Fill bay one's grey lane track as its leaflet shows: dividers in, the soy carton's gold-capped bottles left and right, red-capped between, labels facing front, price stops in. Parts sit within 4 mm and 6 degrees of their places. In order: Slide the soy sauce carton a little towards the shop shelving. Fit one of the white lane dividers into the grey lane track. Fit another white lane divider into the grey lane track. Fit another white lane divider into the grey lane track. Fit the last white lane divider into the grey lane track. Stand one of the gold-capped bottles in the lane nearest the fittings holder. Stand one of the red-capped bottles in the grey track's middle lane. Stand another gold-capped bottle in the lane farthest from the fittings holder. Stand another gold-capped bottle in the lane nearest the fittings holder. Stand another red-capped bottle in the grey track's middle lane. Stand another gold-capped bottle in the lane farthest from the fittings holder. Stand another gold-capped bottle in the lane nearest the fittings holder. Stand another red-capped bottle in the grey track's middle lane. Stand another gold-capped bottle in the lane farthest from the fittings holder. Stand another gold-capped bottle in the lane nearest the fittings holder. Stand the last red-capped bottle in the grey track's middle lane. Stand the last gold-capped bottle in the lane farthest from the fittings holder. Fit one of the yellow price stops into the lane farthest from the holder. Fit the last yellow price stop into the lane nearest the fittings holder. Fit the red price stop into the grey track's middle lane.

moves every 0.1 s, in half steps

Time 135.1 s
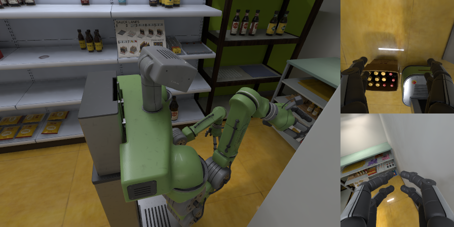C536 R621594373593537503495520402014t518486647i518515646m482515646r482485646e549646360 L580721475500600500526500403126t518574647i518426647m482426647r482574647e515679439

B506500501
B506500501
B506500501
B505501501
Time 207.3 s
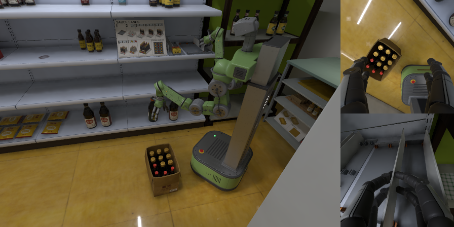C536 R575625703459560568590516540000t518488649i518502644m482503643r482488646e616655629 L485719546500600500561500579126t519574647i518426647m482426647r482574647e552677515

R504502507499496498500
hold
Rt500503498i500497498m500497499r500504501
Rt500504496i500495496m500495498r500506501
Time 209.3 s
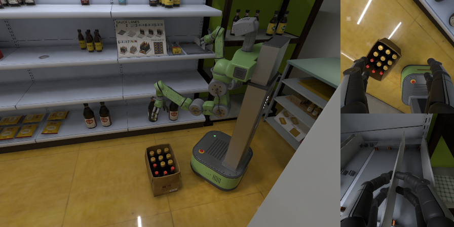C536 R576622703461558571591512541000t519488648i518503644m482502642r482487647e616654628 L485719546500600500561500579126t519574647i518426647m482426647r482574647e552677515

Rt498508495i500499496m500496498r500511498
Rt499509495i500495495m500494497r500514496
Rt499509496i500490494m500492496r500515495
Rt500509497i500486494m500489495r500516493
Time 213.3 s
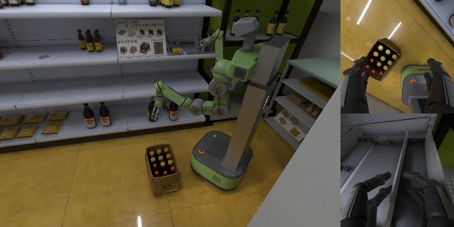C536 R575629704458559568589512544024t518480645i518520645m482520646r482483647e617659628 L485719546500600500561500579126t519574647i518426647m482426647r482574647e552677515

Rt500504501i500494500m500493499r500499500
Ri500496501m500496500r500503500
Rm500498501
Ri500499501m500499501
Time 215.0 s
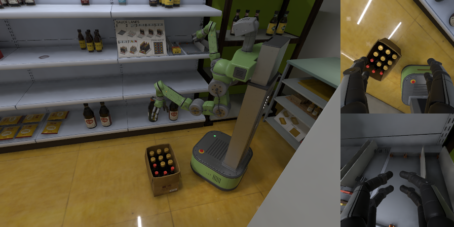C536 R557613702457559569589513544014t519484646i518513647m482513646r482484647e604644630 L485719546500600500561500579126t519574647i518426647m482426647r482574647e552677515

R394500488504500503500
R394500488504500504500
R394500490
R394500490502500504500
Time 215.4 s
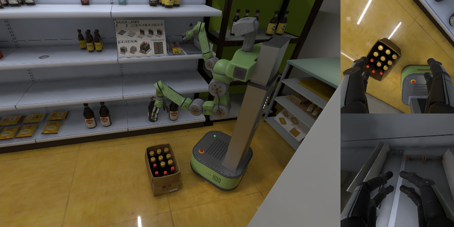C536 R531613700457557570589514544014t519484646i518513647m482513646r482484647e592641627 L485719546500600500561500579126t519574647i518426647m482426647r482574647e552677515

R394498490503500505500
R398500488
R411500491
R425500493504498503500
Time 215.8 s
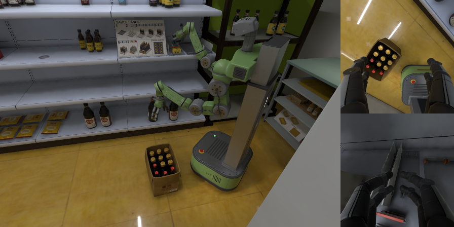C536 R510613699456556570589514544014t519484646i518513647m482513646r482484647e581635624 L485719546500600500561500579126t519574647i518426647m482426647r482574647e552677515

R448498495
R471498496502498504500
R488498499
hold
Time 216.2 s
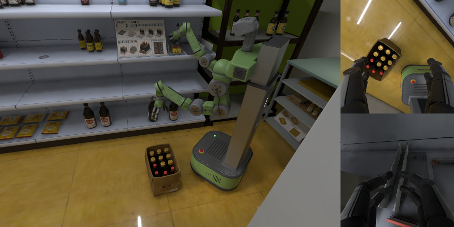C536 R504613698455555570588515545014t519484646i518513647m482513646r482484647e577633623 L485719546500600500561500579126t519574647i518426647m482426647r482574647e552677515

hold
hold
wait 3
R504500500
hold
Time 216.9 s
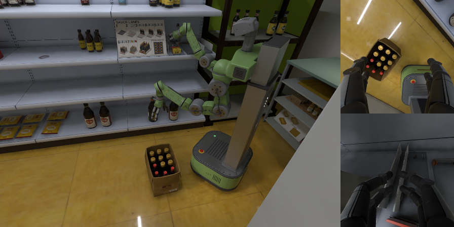C536 R504613698455555570588515545014t519484646i518513647m482513646r482484647e577633623 L485719546500600500561500579126t519574647i518426647m482426647r482574647e552677515

hold
hold
R502508504
R500520509
R499534516498500501500
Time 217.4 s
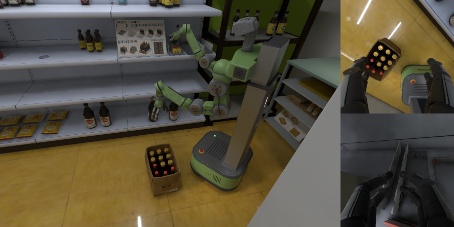C536 R504616700455555570588516545014t519484646i518513647m482513646r482484647e578635624 L485719546500600500561500579126t519574647i518426647m482426647r482574647e552677515

R498542519
R497546521
R496546520
R499536516
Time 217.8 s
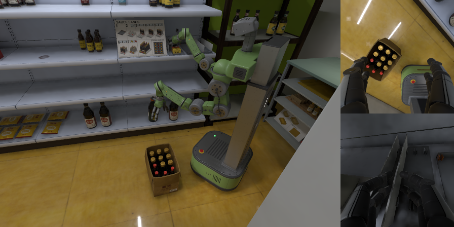C536 R503625704455555570588516545014t519484646i518513647m482513646r482484647e579640625 L485719546500600500561500579126t519574647i518426647m482426647r482574647e552677515

R501528511
R500512504
hold
hold
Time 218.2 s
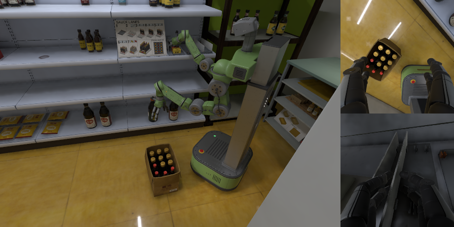C536 R502629705455555570588516545014t519484646i518513647m482513646r482484647e579643625 L485719546500600500561500579126t519574647i518426647m482426647r482574647e552677515

hold
hold
Rt500507501i500491498m500490497r500507500
Rt500507500i500488495m500488495
hold
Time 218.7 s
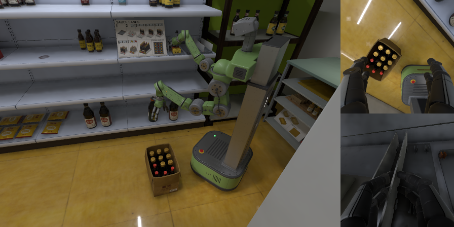C536 R503629705455555570588516545002t519489647i518507645m482505644r482488647e579643625 L485719546500600500561500579126t519574647i518426647m482426647r482574647e552677515

Ri500491495m500494497r500504500
R502498499t499502500i500487493m500491496r500506499
Rt499504500i500484491m500488494r500508498
Rt499505499i500483490m500485492r500509497
Rt499506498i500483490m500484491r500511495
Rt500507496i500483490m500483490r500513494
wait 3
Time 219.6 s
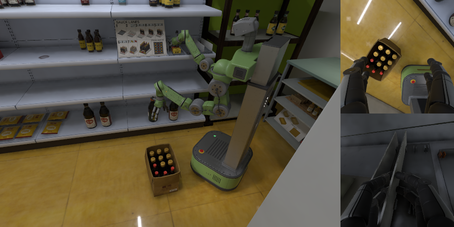C536 R503629706455556570588516544000t518489647i518503643m482502642r482488647e579642626 L485719546500600500561500579126t519574647i518426647m482426647r482574647e552677515

R502492499503500501500
R502484499
R504474498505498502500
R504468498508498503500
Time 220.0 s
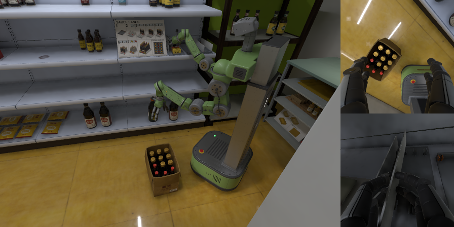C536 R503626706455554571589515544000t518488647i518503642m482502642r482488647e579641625 L485719546500600500561500579126t519574647i518426647m482426647r482574647e552677515

R502472499508500503500
R502480499505500502500t501505499i500498499m500498499r500505498
R504490498t501507498m500498498r500507497
R504494498503500501500t502510497i500496498m500497497r500510496
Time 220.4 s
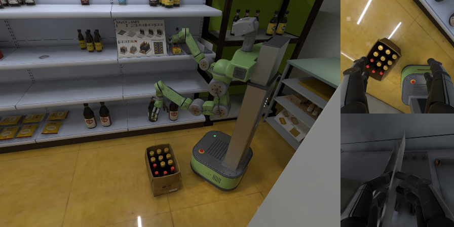C536 R503622706455551573588515545000t519489647i518504643m482503643r482488647e578640625 L485719546500600500561500579126t519574647i518426647m482426647r482574647e552677515

Rt501512496i500493497m500494497r500512496
Rt501512495i500489495m500491496r500514495
Rt500512494i500486493m500488495r500515495
hold
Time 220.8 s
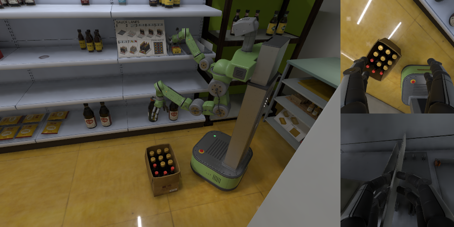C536 R503622706455550574588515544000t519491647i518505643m482504643r482489647e579641625 L485719546500600500561500579126t519574647i518426647m482426647r482574647e552677515

hold
R513498503499500498500t499500500i500494498m500496499r500501499
R527498504t498499499i500491496m500493497r500502498
R552496510500502496500i500488494m500491495r500503496
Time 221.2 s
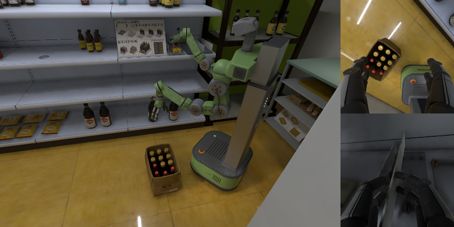C536 R505622706455551573588514544000t518488648i518504643m482503643r482487648e580641626 L485719546500600500561500579126t519574647i518426647m482426647r482574647e552677515

R574496514499502494500t499504497i500486492m500489494r500506496
R590496511497502495500t500508496i500486491m500489493r500510495
R599498502497502495500t501512495m500489494r500514495
R600496486497502495500
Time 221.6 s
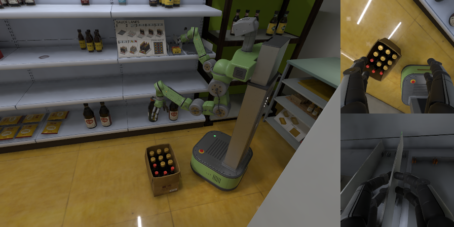C536 R523622708458553573589511543000t518486647i518500641m482501641r482486646e587646628 L485719546500600500561500579126t519574647i518426647m482426647r482574647e552677515

R597496471496502497500
R597496462
R597496462496502497500t500507499i500501500m500499500r500506500
R589496467495500498500t501510499i500501501r500509500
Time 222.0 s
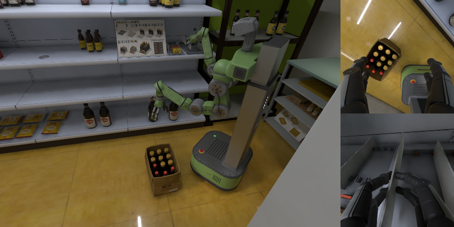C536 R546621700459555573590511543000t518488647i518503642m482502642r482487648e598652625 L485719546500600500561500579126t519574647i518426647m482426647r482574647e552677515

R576498473495500498500t501513498r500511500
R555500486495502498500t501514496i500496499m500496498r500513497
R536502496494502496500t500512494i500490496m500492496r500514494
R518502500t500510493i500485493m500488494r500510495
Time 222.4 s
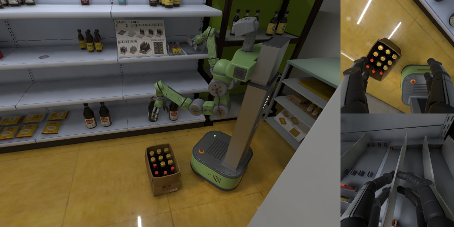C536 R556622698460558571590511542000t519492648i518507644m482505644r482491648e604653624 L485719546500600500561500579126t519574647i518426647m482426647r482574647e552677515

R507500501497500499500
hold
hold
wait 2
R502504499497500499500
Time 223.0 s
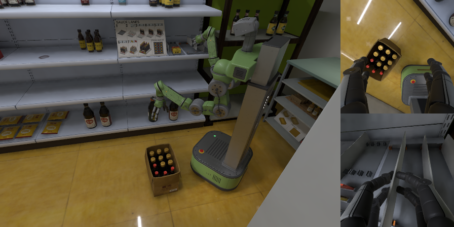C536 R556622698460559570590512542000t519490647i518505643m482504643r482489648e605652625 L485719546500600500561500579126t519574647i518426647m482426647r482574647e552677515

R500510500
R501512502496500500500
R501514502495500498500
R501508506
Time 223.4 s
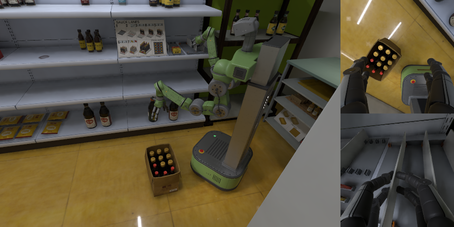C536 R556625698460562568590512542000t519490647i518505643m482504643r482489648e605653625 L485719546500600500561500579126t519574647i518426647m482426647r482574647e552677515

R499504507
hold
hold
R502498499
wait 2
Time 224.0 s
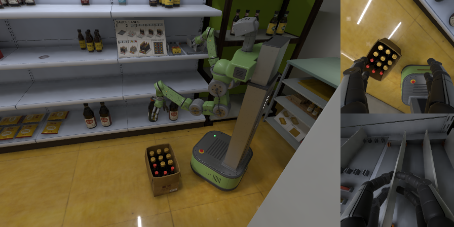C536 R556625699460562568590512542000t519490647i518504643m482504643r482489648e605653626 L485719546500600500561500579126t519574647i518426647m482426647r482574647e552677515

R502502499503500501500
R502504499
R501506497505500502500
R503508496506500504500
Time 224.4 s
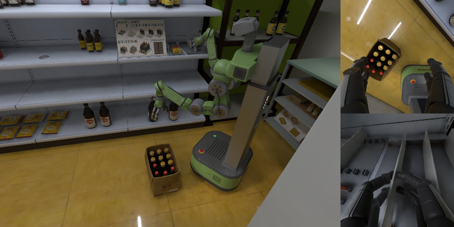C536 R556627699460560569590512542000t519490647i518504643m482504643r482489648e605655625 L485719546500600500561500579126t519574647i518426647m482426647r482574647e552677515

R503510496506500504500
R504508498505500502500
R501508497505500502500
R501506497
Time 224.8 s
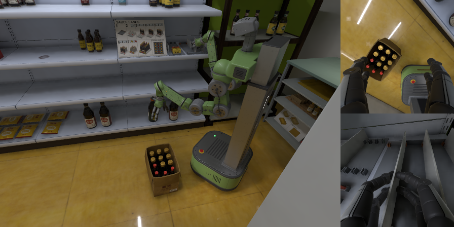C536 R556629699459556572590512542000t519490647i518504643m482503643r482489648e606659624 L485719546500600500561500579126t519574647i518426647m482426647r482574647e552677515

hold
hold
R502500499
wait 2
Rt500489499i500513503m500513503r500494500
Rt500484499i500516504m500516504r500491500
Rt500483499i500517505m500517505r500489500
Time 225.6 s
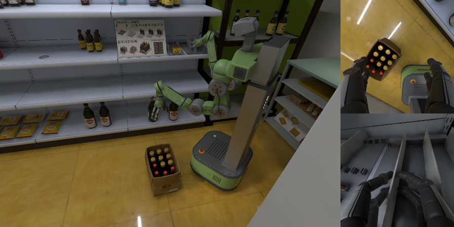C536 R556629699459556572590512542014t519482646i518512645m482511645r482485648e606660623 L485719546500600500561500579126t519574647i518426647m482426647r482574647e552677515

Rt500494500i500508502m500508502r500495500
Rt500505501i500498500m500498500r500501499
Rt500509501i500494499m500494499r500504499
Ri500494499
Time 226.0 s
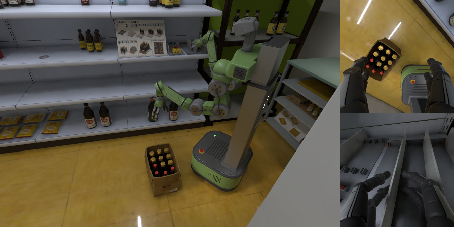C536 R556629699459556572590512542024t519478647i518518647m482517647r482481648e606660623 L485719546500600500561500579126t519574647i518426647m482426647r482574647e552677515

Rt500504500r500502499
hold
hold
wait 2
R502488499
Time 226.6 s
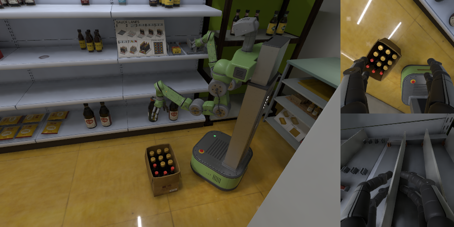C536 R556629699459556572590512542014t519484647i518514646m482513646r482484647e606660623 L485719546500600500561500579126t519574647i518426647m482426647r482574647e552677515

R502474499
R502452499
R499438498
R487436496
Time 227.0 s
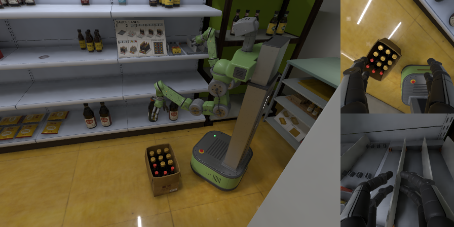C536 R556620699459556572590512542014t519484647i518514646m482513646r482484647e604653625 L485719546500600500561500579126t519574647i518426647m482426647r482574647e552677515

R466446495
R435466495501498502500
R407488493
R394498493502498504500
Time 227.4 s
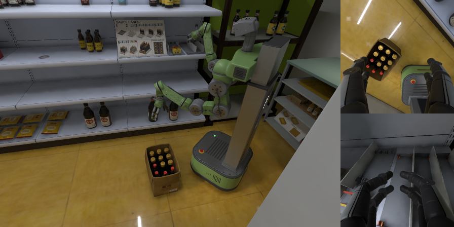C536 R543613699458557571589512543014t519484647i518514646m482513646r482484647e596644626 L485719546500600500561500579126t519574647i518426647m482426647r482574647e552677515

R391498492
R391498492500498504500
R391500492
R393500491502498504500
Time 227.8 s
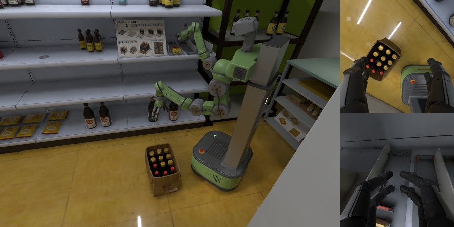C536 R522613698457556571589513543014t519484647i518514646m482513646r482484647e584638624 L485719546500600500561500579126t519574647i518426647m482426647r482574647e552677515

R395500492503498505500
R405500494
R421500495
R446498496502498504500
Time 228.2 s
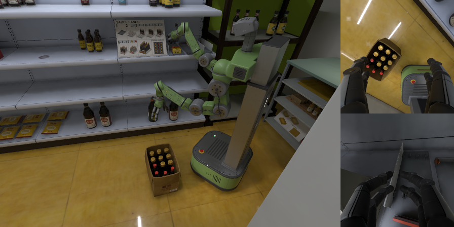C536 R499613696456556571589515544014t519484647i518514646m482513646r482484647e575630622 L485719546500600500561500579126t519574647i518426647m482426647r482574647e552677515

R469498496
R486500498
hold
hold
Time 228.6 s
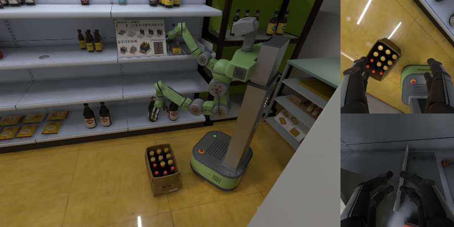C536 R494613696455555571588515545014t519484647i518514646m482513646r482484647e573629621 L485719546500600500561500579126t519574647i518426647m482426647r482574647e552677515

hold
hold
R503508505498500501500
R501520511
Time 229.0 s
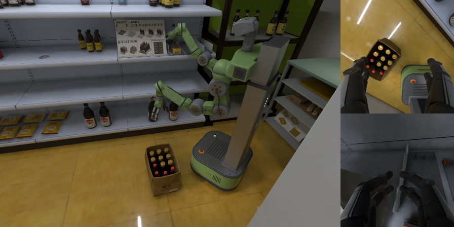C536 R494614697455555570588516544014t519484647i518514646m482513646r482484647e573629621 L485719546500600500561500579126t519574647i518426647m482426647r482574647e552677515

R499534516
R498544519
R497546521
R497548521
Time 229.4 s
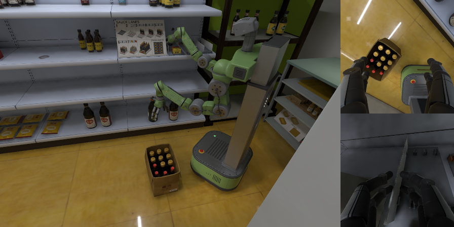C536 R493623700455555570588516544014t519484647i518514646m482513646r482484647e574634623 L485719546500600500561500579126t519574647i518426647m482426647r482574647e552677515

R499538516
R501526511
R500512504
hold
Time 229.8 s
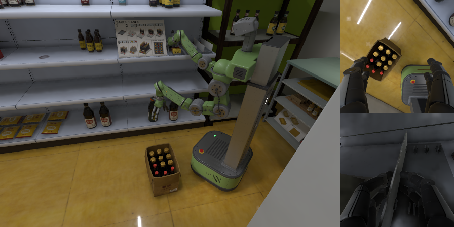C536 R493629703455555570588516544014t519484647i518514646m482513646r482484647e574638624 L485719546500600500561500579126t519574647i518426647m482426647r482574647e552677515

hold
hold
Rt500507500i500487495m500488495r500507500
hold
hold
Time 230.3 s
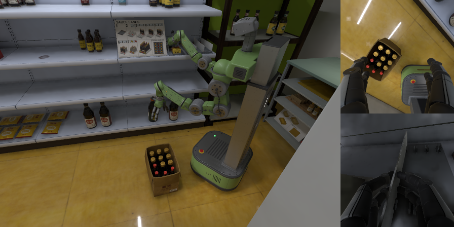C536 R493629703455555570588516544001t519489647i518506644m482505643r482488647e574638624 L485719546500600500561500579126t519574647i518426647m482426647r482574647e552677515

Ri500491496m500494498r500504499
Rt499503499i500487494m500491497r500506498
Rt499504498i500484491m500488495r500508497
R502498499t498505498i500483491m500485494r500510497
Rt499507497i500483490m500484492r500512496
Rt499508497i500483490m500484491r500514495
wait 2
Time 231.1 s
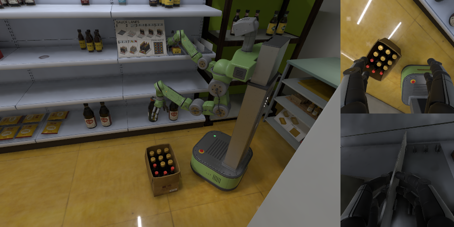C536 R493629703455555570589516544000t517489647i518503643m482502643r482488648e574638624 L485719546500600500561500579126t519574647i518426647m482426647r482574647e552677515

R501492497
R502484499503498501500
R504472498506498504500
R504468498508498503500
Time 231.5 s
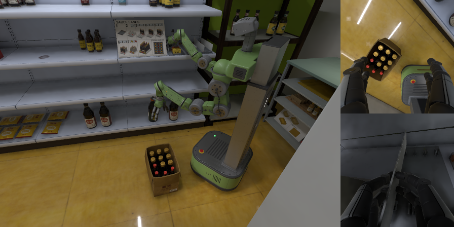C536 R493625703454553571588516544000t517488647i518503643m482502643r482488648e574637624 L485719546500600500561500579126t519574647i518426647m482426647r482574647e552677515

R504472498508500503500
R504480498505500502500t502504498i500497498m500498497r500505497
R502490499t503506497i500496497m500497496r500507496
Rt503508496i500495496r500509495
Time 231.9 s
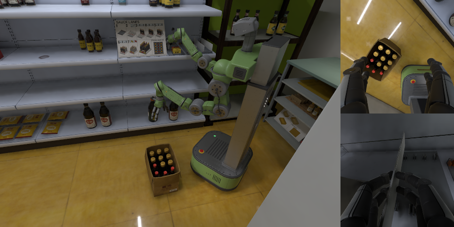C536 R493622703454551573588515545000t519489647i518504643m482504642r482488647e574636623 L485719546500600500561500579126t519574647i518426647m482426647r482574647e552677515

Rt502510496i500491495m500494495r500511495
Rt500511496i500488494m500491495r500513496
Rt498511496i500485493m500488494r500514496
hold
hold
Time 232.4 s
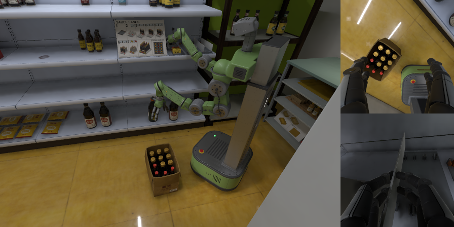C536 R493622703454551573588515545000t519490647i518504643m482504642r482490647e574636623 L485719546500600500561500579126t519574647i518426647m482426647r482574647e552677515

Rt499501500i500496499m500495500r500501500
R504498500t499502499i500493497m500492499r500501499
R514498502i500490495m500489498
R527498504t500505497i500488493m500488496r500505497
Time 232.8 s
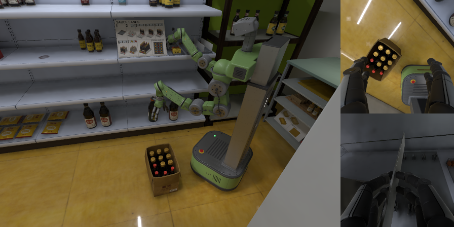C536 R494622703454551573588515545000t518488648i518503643m482502643r482486648e574636624 L485719546500600500561500579126t519574647i518426647m482426647r482574647e552677515

R545496509501502497500t500508496i500486492m500487494r500509495
R565496514t500511494i500486491m500488492r500514493
R583496519498504496500
R592498519498504496500
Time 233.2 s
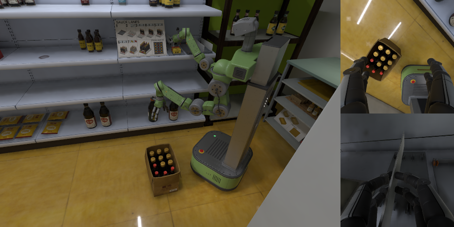C536 R507622706456552573589513544000t518487647i518501642m482500642r482486647e580641626 L485719546500600500561500579126t519574647i518426647m482426647r482574647e552677515

R594496509498504496500t500506499i500499500m500502498
R592498492498504496500t500509499
R582496463498502496500t501512499m500501497
R569496441496500497500t501513497i500495498m500497497
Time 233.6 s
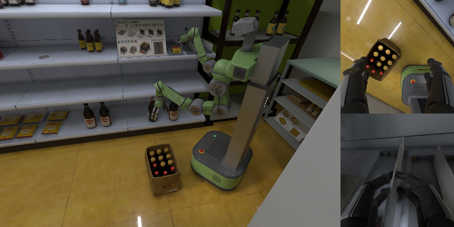C536 R526622705458553574590512542000t518490648i518505644m482505642r482490645e588648626 L485719546500600500561500579126t519574647i518426647m482426647r482574647e552677515

R559494435495500498500t501512496i500490496m500492498
R549496442494502496500t500510494i500485493m500489498r500510495
R537500466494502496500
R525502487492500497500
